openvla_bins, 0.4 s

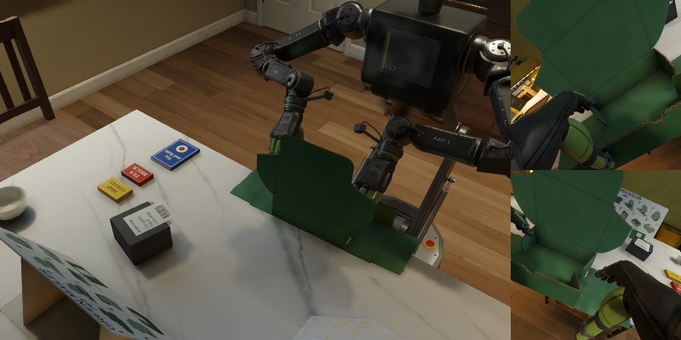R 111 -29 1416, 16 90 39, -59 41 -70, 96, tips 15 -10 124, 21 101 126, 4 104 126, -12 105 122, -27 99 105. L 271 94 1297, -17 86 48, 56 -31 76, 95, tips 15 6 124, 21 -104 125, 4 -104 125, -12 -104 122, -28 -102 103. Base. Camera 1713, 1 -77 -64

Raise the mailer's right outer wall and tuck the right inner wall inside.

89 119 166 93 112 173 255 128 128 128 128 128 128 128 128 128 128 128 128 128 128 128 128 128 128 128 128 128 214 128 128 128 128 128 128 129 128 127 128 128 128 128 128 128 128 128 128
